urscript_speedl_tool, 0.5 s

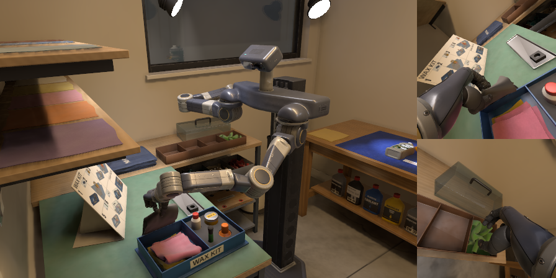R 82 572 1892, 0 100 0, -27 0 96, 36, tips 15 21 124, 24 72 125, 6 72 125, -10 40 66, -21 39 59. L -198 636 929, -9 99 13, 56 15 -81, 2, tips 16 -38 123, 24 -55 125, 5 -55 125, -11 -43 56, -22 -42 51. Base. Camera 1576, -1 35 94, 100 3 0

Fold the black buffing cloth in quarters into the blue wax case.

speedl(in_tool([0.000, 0.000, 0.000, 0.00, 0.00, 0.00]), a=5) # right
rq_move(160) # right
set_thumb([0.000, 0.000, 0.000]) # right
set_index([0.000, 0.000, 0.000]) # right
set_middle([0.000, 0.000, 0.000]) # right
set_ring([0.000, 0.000, 0.000]) # right
set_little([0.000, 0.000, 0.000]) # right
speedl(in_tool([-0.001, 0.091, 0.019, 0.06, 0.00, 0.00]), a=5) # left
rq_move(255) # left
set_thumb([0.000, 0.000, 0.000]) # left
set_index([0.000, 0.000, 0.000]) # left
set_middle([0.000, 0.000, 0.000]) # left
set_ring([0.000, 0.000, 0.000]) # left
set_little([0.000, 0.000, 0.000]) # left
set_base([0.000, 0.000, 0.000])
